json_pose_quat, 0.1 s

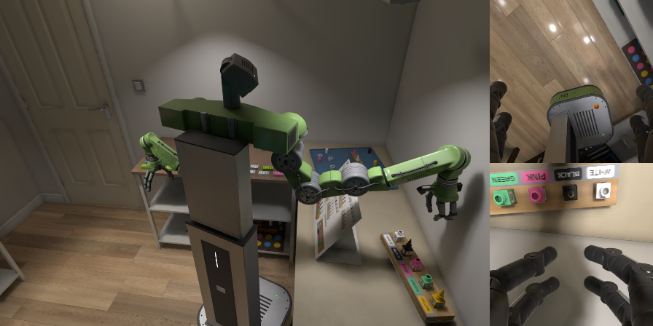R 255 -730 271, 10 -9 -99, 88 48 5, 26, tips 18 -21 146, 18 21 147, -18 21 147, -18 -21 146. L 77 543 121, 0 0 -100, 95 -30 0, 126, tips 18 74 147, 18 -74 147, -18 -74 147, -18 74 147. Base. Camera -809 -566 1061, 72 45 -54, 50 -86 -5
{"right": {"position": [0.255, -0.730, 0.271], "rotation": [0.068, 0.510, 0.857, -0.012], "gripper": 0.026, "thumb": [0.018, -0.021, 0.146], "index": [0.018, 0.021, 0.147], "middle": [-0.018, 0.021, 0.147], "ring": [-0.018, -0.021, 0.146]}, "left": {"position": [0.077, 0.543, 0.121], "rotation": [0.001, -0.805, -0.593, -0.002], "gripper": 0.126, "thumb": [0.018, 0.074, 0.147], "index": [0.018, -0.074, 0.147], "middle": [-0.018, -0.074, 0.147], "ring": [-0.018, 0.074, 0.147]}, "base": [0.000, 0.000, 0.000]}

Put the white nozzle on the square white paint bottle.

{"right": {"position": [0.320, -0.706, 0.271], "rotation": [0.069, 0.515, 0.854, -0.008], "index": [0.018, 0.021, 0.146]}, "left": {"rotation": [0.000, -0.805, -0.593, -0.002]}}
